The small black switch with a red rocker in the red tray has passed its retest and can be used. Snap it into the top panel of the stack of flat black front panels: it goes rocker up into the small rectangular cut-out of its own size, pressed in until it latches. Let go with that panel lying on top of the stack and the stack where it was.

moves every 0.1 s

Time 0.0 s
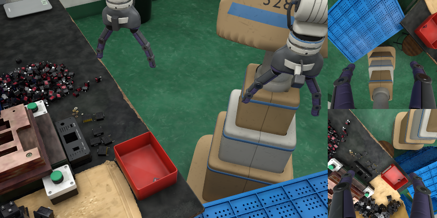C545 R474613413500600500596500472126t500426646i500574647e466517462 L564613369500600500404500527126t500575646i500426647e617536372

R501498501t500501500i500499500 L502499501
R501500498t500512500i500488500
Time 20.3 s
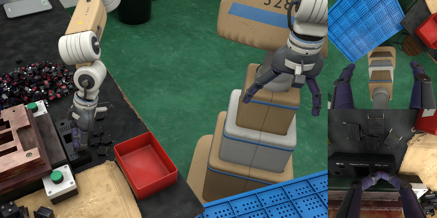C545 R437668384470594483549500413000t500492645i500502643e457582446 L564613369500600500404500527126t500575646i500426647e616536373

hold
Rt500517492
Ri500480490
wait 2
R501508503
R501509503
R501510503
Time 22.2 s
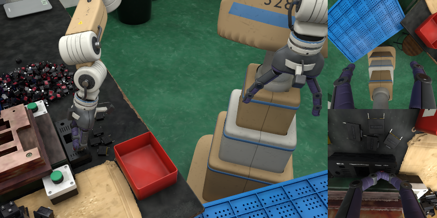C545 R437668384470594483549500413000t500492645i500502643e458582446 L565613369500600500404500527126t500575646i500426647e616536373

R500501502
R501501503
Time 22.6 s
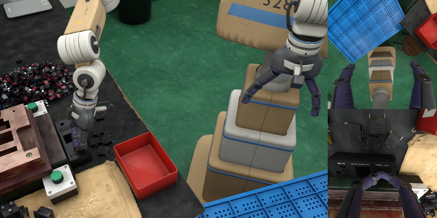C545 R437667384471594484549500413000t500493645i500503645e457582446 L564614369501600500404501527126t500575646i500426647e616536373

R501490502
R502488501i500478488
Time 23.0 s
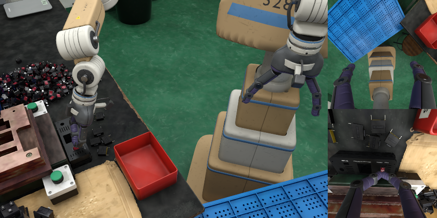C545 R437664384471594484549500413000t500493646i500503645e457580447 L564613369501600500404501527126t500575646i500426647e617536372

hold
hold
R503493502t500511494i500485491
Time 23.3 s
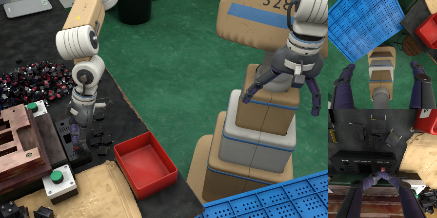C545 R437664385471594484549500413000t500493646i500503645e457580447 L564613369501600500404501527126t500575646i500426647e617536372

R506486503t500495498i500504498
R510476504t500481500i500522501
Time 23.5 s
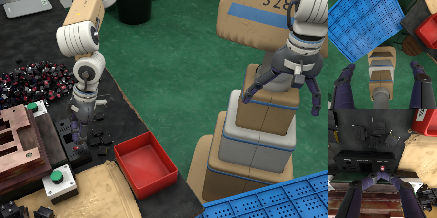C545 R438661385470594484549500413000t500490645i500505644e456579447 L564613369501600500404501527126t500575646i500426647e617536372

R513467506t500478500i500526502
R513468505500500501500t500484501e496484501
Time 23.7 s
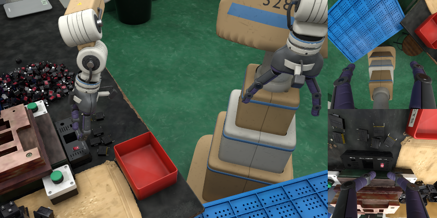C545 R441653386470594483549500413033t500473646i500523646e455577449 L564613369501600500404501527126t500575646i500426647e617536372

R509475504e497485499
R506485503500501500500e499492498
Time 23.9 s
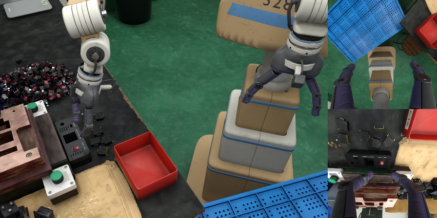C545 R442649387469594483549500413042t500470646i500529647e455573449 L564613369501600500404501527126t500575646i500426647e617536372

Ri500501500e500497498
Rt500501500
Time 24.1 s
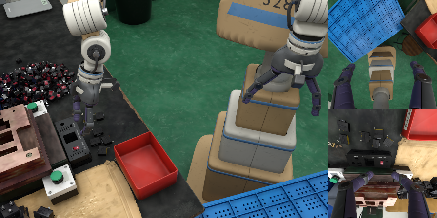C545 R443649387470594483548500412042t500470646i500529647e455572449 L564613369501600500404501527126t500575646i500426647e617536372

Ri500499500
hold
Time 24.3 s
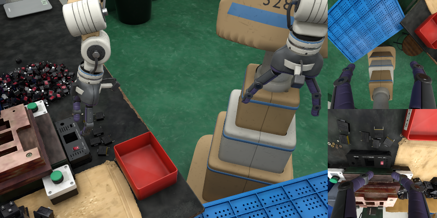C545 R443649387470594483548500412041t500471646i500529647e455572449 L564613369501600500404501527126t500575646i500426647e617536372

hold
hold
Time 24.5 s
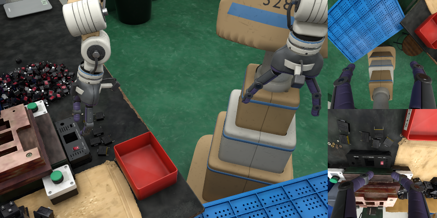C545 R443649387470594483548500412041t500471646i500528647e455572449 L564613369501600500404501527126t500575646i500426647e617536372

hold
hold
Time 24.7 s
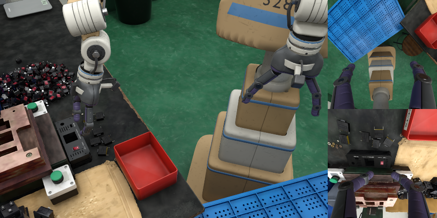C545 R443649387470594483548500412041t500471646i500528647e455572449 L564613369501600500404501527126t500575646i500426647e617536372

hold
hold
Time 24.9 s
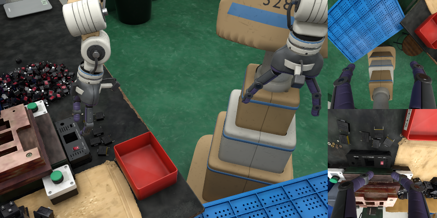C545 R443649387470594483548500412041t500471646i500528647e455572449 L564613369501600500404501527126t500575646i500426647e617536372

done
